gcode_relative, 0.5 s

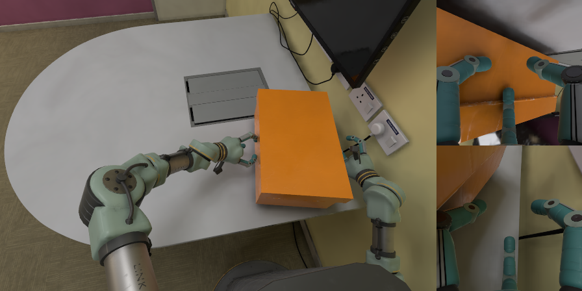R 553 -337 81, 90 -13 -41, -15 -99 -3, 66, tips 0 -42 147, 35 20 146, -35 21 146. L 609 -11 85, 29 -78 -56, 60 60 -53, 53, tips 0 34 147, 30 -18 147, -29 -18 147. Camera 241 175 761, 50 -10 -86, -18 -98 0

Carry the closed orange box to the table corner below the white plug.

T1 G91 G1 X-16.9 Y-21.5 Z-20.4 A-0.2 B-0.2 C-5.7 S70.1
T1 M100 (thumb) 0.0 1.2 -0.5
T2 G91 G1 X13.5 Y-29.7 Z-19.8 A0.1 B-0.1 C-5.6 S67.9
T2 M100 (index) 0.5 1.8 0.3
T2 M100 (middle) -0.9 0.7 0.0
